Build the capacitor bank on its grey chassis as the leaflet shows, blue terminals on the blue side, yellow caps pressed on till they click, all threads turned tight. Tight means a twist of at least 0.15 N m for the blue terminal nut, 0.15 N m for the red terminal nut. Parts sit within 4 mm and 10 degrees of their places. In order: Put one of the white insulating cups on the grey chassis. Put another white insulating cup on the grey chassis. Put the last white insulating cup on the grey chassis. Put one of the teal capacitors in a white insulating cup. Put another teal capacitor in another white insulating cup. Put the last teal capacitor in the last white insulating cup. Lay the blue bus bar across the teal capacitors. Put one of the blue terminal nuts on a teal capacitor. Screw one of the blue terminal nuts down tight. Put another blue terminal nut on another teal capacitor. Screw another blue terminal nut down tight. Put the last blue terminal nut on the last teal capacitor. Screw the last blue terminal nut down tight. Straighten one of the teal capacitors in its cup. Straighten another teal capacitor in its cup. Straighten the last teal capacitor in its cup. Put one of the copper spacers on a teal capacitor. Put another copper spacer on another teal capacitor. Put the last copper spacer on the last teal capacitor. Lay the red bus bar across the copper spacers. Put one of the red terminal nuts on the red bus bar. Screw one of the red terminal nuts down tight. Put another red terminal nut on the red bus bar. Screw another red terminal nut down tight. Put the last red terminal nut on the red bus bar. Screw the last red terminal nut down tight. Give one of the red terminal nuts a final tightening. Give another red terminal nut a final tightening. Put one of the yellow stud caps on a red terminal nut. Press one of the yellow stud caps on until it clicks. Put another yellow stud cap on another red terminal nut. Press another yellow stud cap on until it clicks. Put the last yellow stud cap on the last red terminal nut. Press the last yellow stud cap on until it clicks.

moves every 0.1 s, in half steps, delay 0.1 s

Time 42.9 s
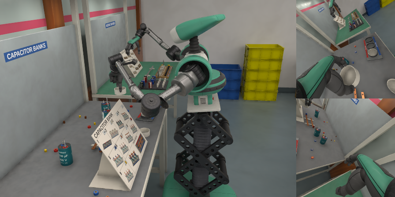C521 R470605778500600500413500450079t515499625i524594625m506593625r490540566l479539560e549601756 L456626621501600500516500401062t516491625i524414625m506415625r490457556l478459551e501621540

L533552593501506502500
L537552592501506502500
L540554589502506499500
L542552588502506499500
L545552585500506500500
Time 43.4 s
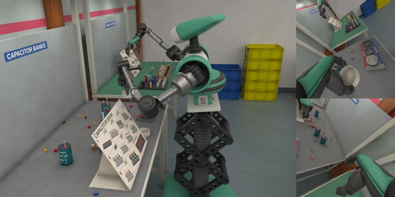C521 R470605778500600500413500450079t515499625i524594625m506593625r490540566l479539560e549601756 L465640645501600500510499401062t516491625i524414625m506415625r490457556l478459551e497629553

L548554583501506502500
L551554583501506502500
L554552580502506499500
L558552579502506499500
L561554577500506500500
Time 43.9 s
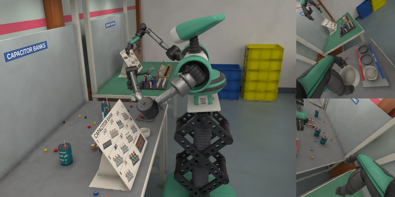C521 R470605778500600500413500450079t515499625i524594625m506593625r490540566l479539560e549601756 L478654666502600500505500400062t516491625i524414625m506415625r490457556l478459551e497636566

L561554574501506502500
L563554573501506502500
L565556568
L562556560502504499500
L555556548502504499500
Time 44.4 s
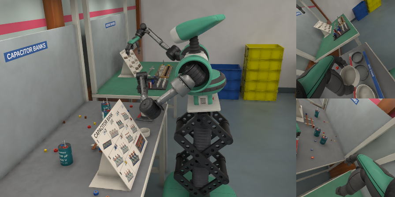C521 R470605778500600500413500450079t515499625i524594625m506593625r490540566l479539560e549601756 L494668685501600499500499400062t516491625i524414625m506415625r490457556l478459551e500642580

L536550529
L519540513
L505522503t499476497
hold
hold
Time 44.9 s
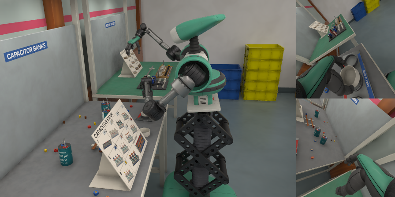C521 R470605778500600500413500450079t515499625i524594625m506593625r490540566l479539560e549601756 L500678691501600500498500400062t514491624i524414625m506415625r490457556l478459551e504647584

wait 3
Lt502476497
L500498500
hold
L500498500
hold
hold
L499504498500500503500
L497508497501500504500
